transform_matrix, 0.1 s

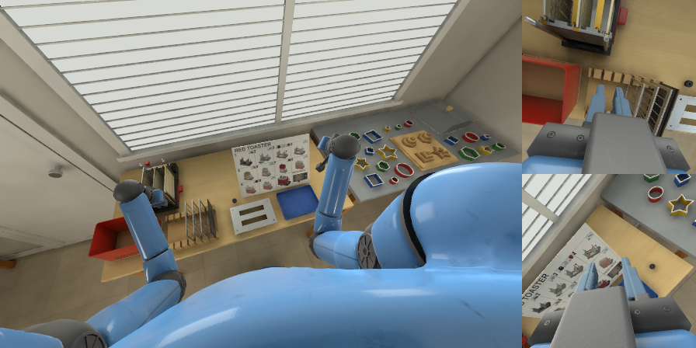R 510 -421 370, 62 -29 -73, -59 -78 -19, 40. L 524 309 214, 26 0 -96, 1 -100 0, 16. Base. Camera 99 -19 914, 54 -15 -83, -27 -96 0
right matrix: 0.517 -0.593 0.618 0.510 -0.547 -0.784 -0.295 -0.421 0.659 -0.186 -0.729 0.370; gripper: 0.040
left matrix: 0.965 0.006 0.263 0.524 0.005 -1.000 0.004 0.309 0.263 -0.002 -0.965 0.214; gripper: 0.016
base: 0.000 0.000 0.000

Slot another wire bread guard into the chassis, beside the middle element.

right matrix: 0.516 -0.592 0.618 0.510 -0.547 -0.784 -0.294 -0.421 0.659 -0.186 -0.729 0.371
left matrix: 0.965 0.012 0.262 0.485 0.011 -1.000 0.005 0.275 0.262 -0.002 -0.965 0.203
